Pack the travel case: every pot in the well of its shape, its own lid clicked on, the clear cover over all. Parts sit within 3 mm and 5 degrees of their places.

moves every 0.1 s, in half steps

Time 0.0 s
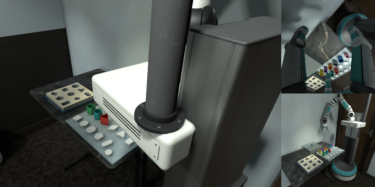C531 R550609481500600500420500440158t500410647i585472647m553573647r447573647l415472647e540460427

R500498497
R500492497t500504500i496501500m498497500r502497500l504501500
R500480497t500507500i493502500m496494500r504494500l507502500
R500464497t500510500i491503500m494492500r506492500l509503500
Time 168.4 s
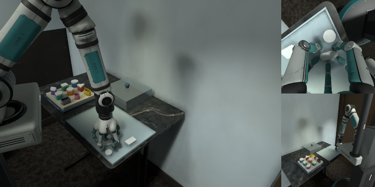C531 R467670418500600500421500561059t500462646i535489646m522530646r478530646l464489646e440509405

R500512497
R500504497i496501500m497496500r502497500
Rt500504500i496501500m498496500r502497500l504501500
Ri496501500m498496500r502497500
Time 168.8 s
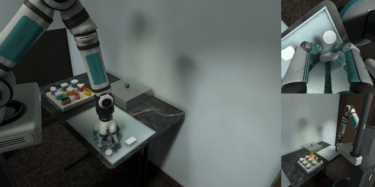C531 R467671418500600500421500561049t500467646i530490646m519526646r480527646l469490646e441511406

Rt500504500i496501500m497496500r502497500l503501500
Rt500504500i495501500m497496500r502497500l501500500
Rt500504501i501500500m500501500r502497501l499500501
Rt500504500r503497500l499500500
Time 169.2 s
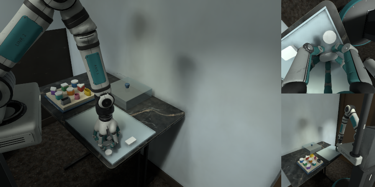C531 R467671418500600500421500561042t500472647i529490647m518525647r483524647l468490647e441511406

R499500499t500504500i501500499r503496500
Rt500505500r503496500
Rt500504500r503496500
Rt500504500r503496500
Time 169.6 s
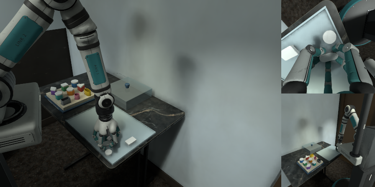C531 R467671418500600500421500561035t500478646i529490646m518526647r486519647l468490647e441511406

Rt500505500i501500500r503496500
Rr503496500
R499494499t500501500i499500500m500499500r501499499l501500500
R497478500500504500500t500504497i494502498m496494497r504494496l507502498
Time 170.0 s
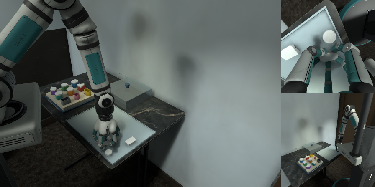C531 R467671418500600500421500562032t500480647i530490646m518525647r488517647l469490646e441511406

R494460509500508500500t500508495i488504495m492489495r507489493l512504495
R485454533500516500500t500510494i486505494m491487494r509487492l515505494
R471458558500526500500l513504494
R463468581500532500500
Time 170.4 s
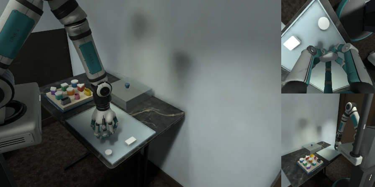C531 R463662427501600500431501573029t500481646i527491645m516523646r489516646l471490646e432505407

R459476594500534500500r507487492
R454482598501536501500l513504495
R454484598501538501500
R456484599501538501500
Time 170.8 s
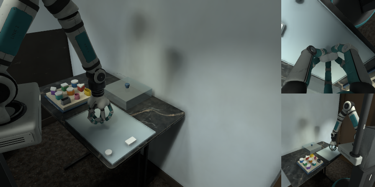C531 R454658449501600499453501588029t500481646i527490645m516523646r489516646l471490646e423504416

R454484598501536501500
R453484599501536501500
R453484599501538501500
R456484599503538500500
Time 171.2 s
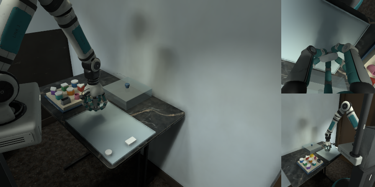C531 R444655470501600499479501598029t500481646i527490645m516523646r489516646l471490646e416505424

R457484598503536500500
R454486598501536501500
R454484598501536501500
R454484598501536501500
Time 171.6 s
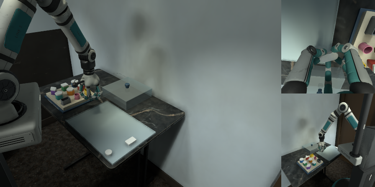C531 R434652492501600499505501600029t500481646i527490645m516523646r489516646l471490646e410508433

R456484597501538501500m494488495r506487493
R456486597503536500500
R459486594503534500500
R461492582501532501500
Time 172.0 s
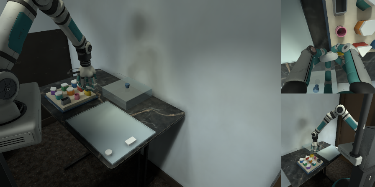C531 R425649513500600500531500595029t500481646i527490645m516523646r489516646l471490646e406514441

R468502570501528501500
R476516550503520500500i489506495m494488494
R485526530503514500500
R493524513501508501500
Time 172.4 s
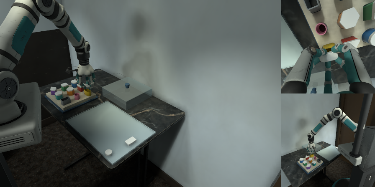C531 R421654523500600500544500590029t500481646i527491645m516523646r488516646l471490646e404521448

R497516503500504500500
R499506499
R499502499
R500500497
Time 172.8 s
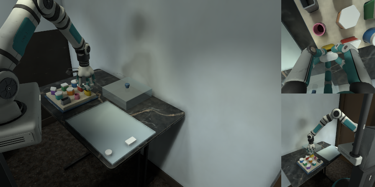C531 R421656523500600500545500589029t500481646i527491645m516523646r488516646l471490646e404523450

hold
hold
hold
R499500496501502501500
R499502496500502503500
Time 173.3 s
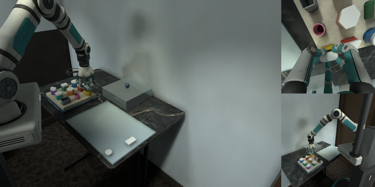C531 R421656523500600500546500589029t500481646i527491645m516523646r488516646l471490646e404523450

R500504497500502503500
R500506497r505486492l513505494
R500508497
R500508497
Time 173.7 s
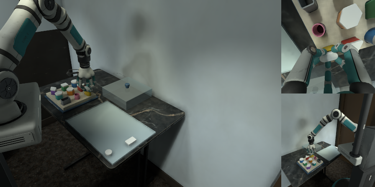C531 R421658523499600500547501589029t500481646i527491645m516523646r488515646l471490646e404524451

R500506497
R499506499
R497506497
R499506499
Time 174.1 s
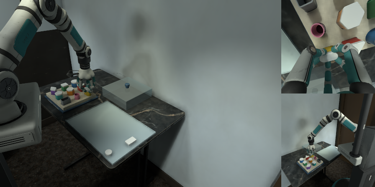C531 R421659523499600500546501589029t500481646i527491645m516523646r488515646l471490645e405525451

R500508497
R499510496m495488495r505487494
R499512496
hold
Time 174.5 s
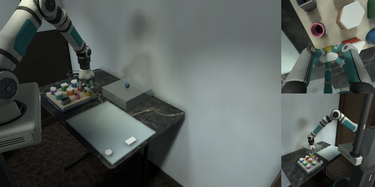C531 R421660523499600500546500589028t500481645i527491645m516523646r488515646l471490645e405525452

hold
hold
R500504494t500505498i494503498m498494498r503493497l507503498
R500498494t500499500i499500500m500499500r500499500l501500500
Ri501500500m500501500r499500500l499500500
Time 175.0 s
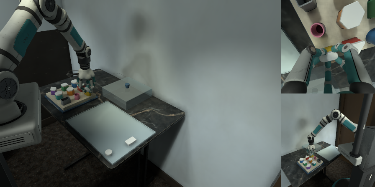C531 R421660523499600500546501589031t500479646i528490646m517524646r488516646l470490646e405525451

Rr499500500
Rt500500499i501500499m500500499r499500499l499500499
R499496496t500499500m501500500r499501500l499500500
R499478496t500494500i505499500m503504500r497504500l495498500
R500456494500502500500t500485500i509498501m507508500r491512500l491497501
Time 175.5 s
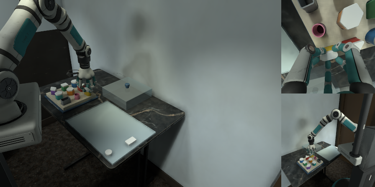C531 R421657522499600500547501588038t500475646i531489645m519527646r486519646l466488645e405524451

R507450482t500488501m506507500r492511500
R515458462499502499500m503503501l495499501
R525474435499504499500i501500501r498503501l499500501
R533486415t500501500r501499500l501501500
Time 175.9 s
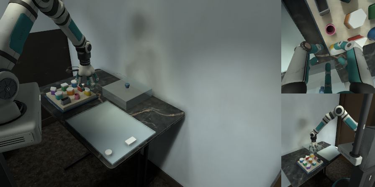C531 R425650512499600499549501587057t500465647i537488646m523531647r479529646l460487647e405516444

R539496403501504499500t500505500i496502500m497497500r503497500l505502500
R541502401501504499500i492503500m496494500r503496500l508503500
R540506399499504499500t500505500i490503500m497495500l510503500
R540506399499506499500t500503500i495501500m497495500r502497500l510503500
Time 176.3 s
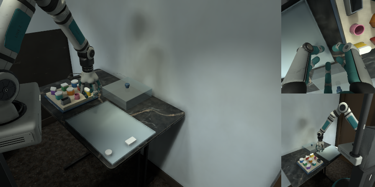C531 R434651492500600500551500586046t500471647i529491647m520527647r482525646l469490647e409509434

R540504399t500502500i495501500m497495500r502497500l505502500
R540504399500504500500i498501499m498498499r501499499l501501499
R540506399500506500500t500505498i493503497m496495497r504495497l505502497
R540506399499506499500t500501500i499501500m499499500r500499500l502500500
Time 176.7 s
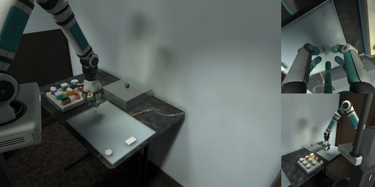C531 R443652470500600501555499584036t500474646i525492645m516522645r485521645l474492645e413504424

R540504399499504499500t500503499i496501499m497496499r502496499l505501499
R540504399499504499500t500505498i493502497m495493497r504494498l508502497
R540506399499506499500t500498501i502499501m501501501r499502501l499500501
R541506401500506500500l496499502
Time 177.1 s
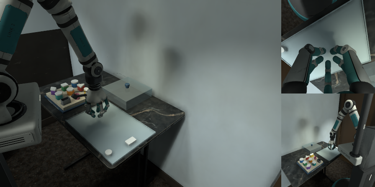C531 R451654449500600501558499582032t500475646i523493645m514519645r486519645l477493645e418501415

R540506399
R540504399499504499500m501502501r499502501
R540504399499506499500
R541506401499506499500
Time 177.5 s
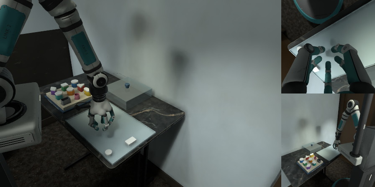C531 R460655428500600501560499580039t500473647i526492646m516522647r484523646l474492646e423500406

R540508402
R539508406499504499500
R533514415499506499500
R528520429
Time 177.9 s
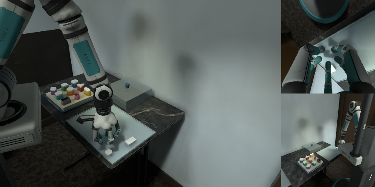C531 R468658409500600501563499578039t500472647i526492646m516522647r484523646l474492646e430501397

R519528452497502500500
R512532473
R506526489499502499500
R500516494
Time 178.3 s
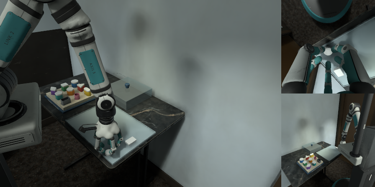C531 R471664404500600500564500577039t500472647i526492646m516522647r484523646l474492646e437505395

R499508499
hold
hold
hold
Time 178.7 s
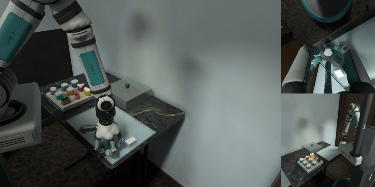C531 R471665404500600500564500577039t500472647i526492646m516522647r484523646l474492646e438506395

R499508499
R499518499
R499524499
R500526497t500502500i499500500m499498500r501499500l501500500
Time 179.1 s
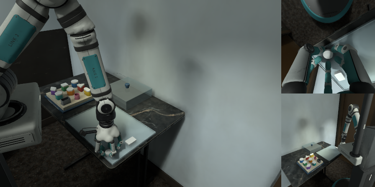C531 R470669404500600500564500577039t500473647i526492646m516522647r484523646l474492646e441508396

R500520497t500506500i495501500m497496500r503496500l504501500
R499512499m497496500
R499506499t500506500i495502500m497495500r503496500l505502500
R499502499t500505500i495502500m497495500r503496500l505502500
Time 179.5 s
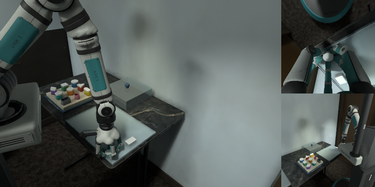C531 R470671404500600500564500577029t500478647i521493647m514519647r487519647l478493647e444510397

Rt500501500i495502500m499499500r503496500l505502500
Rt500503499i497501499m497496498r502498499l503501499
Rt500507496i492503495m494491494r505493495l508502495
R499500501t500512494i487505492m490487491r508489492l513504492
R497484503t500512494i485505492m490486491r509487492l515505492
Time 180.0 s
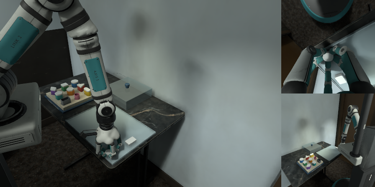C531 R470671404500600500564500577026t500479647i520493646m512517647r487517646l479493646e444510397

R493464510i486505492
R481454531r509488493
R465458556
R453470574
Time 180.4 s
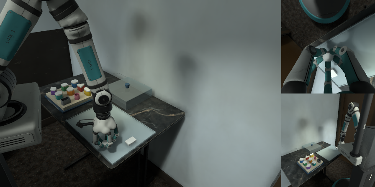C531 R465662413501600500564500577026t500479647i519493646m512517647r487517646l479494646e435504399

R447478585
R444482588
R443484590
R443486590
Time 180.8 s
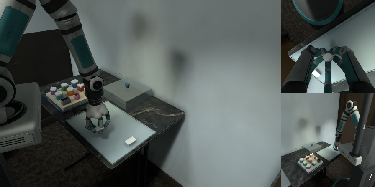C531 R454659432501600499564500577026t500479647i519493646m512517647r487517646l479494646e425501408

R444486591
R444486591
R444484591
R443484590
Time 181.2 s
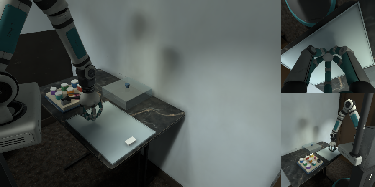C531 R442656452501600499564500577026t500479647i519493646m512517647r487517646l480494646e416501416

R444486591
R444486591
R444486591
R444486591
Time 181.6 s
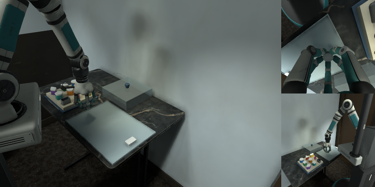C531 R430653471501600499564500577026t500479647i519493646m512517647r487517646l480494646e409502424

R444484591i487504493m491487492l515504492
R446484590
R446486590
R446488587
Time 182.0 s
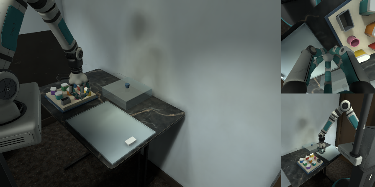C531 R418650491501600499564500577026t500479647i519493646m512517647r487517646l480493646e402505431

R449488584
R453496574
R461504563
R474516544
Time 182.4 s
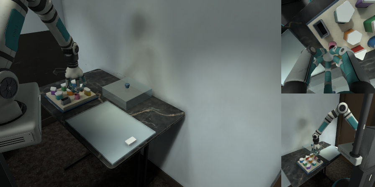C531 R409650507501600500564500577026t500479647i519493646m512517647r487517646l480493646e398510439

R483526526
R493524510
R497516503
R499506499
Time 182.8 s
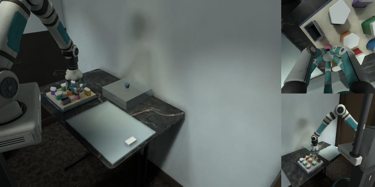C531 R407655509500600500564500577026t500479647i519493646m512517647r487517646l480493646e397514443

R499502496
hold
hold
hold
R500500500501500501500
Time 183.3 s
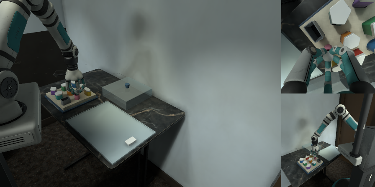C531 R407655509500600500564500577026t500479647i519493646m512517647r487517646l480493646e397515444

R500504500
R501506499500500503500r510489492l515503492
R500508497
R500510497
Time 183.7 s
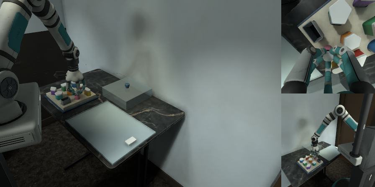C531 R407657509499600500564501577026t500479647i519493646m513517647r488517646l480493646e398516444

R499510499
R499508499
R500508497
R500510497
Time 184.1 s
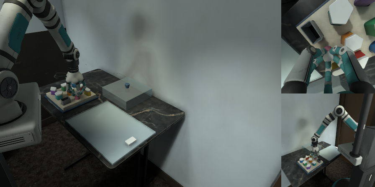C531 R407659509499600500564501577026t500479647i520493646m513517647r488517646l480493646e398517446

R500514497
R500514497
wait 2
R500506497t500506497i493503497m495494497r504494497l508502497
R500500497t500500501i499500500m500499500r500499500l501500500
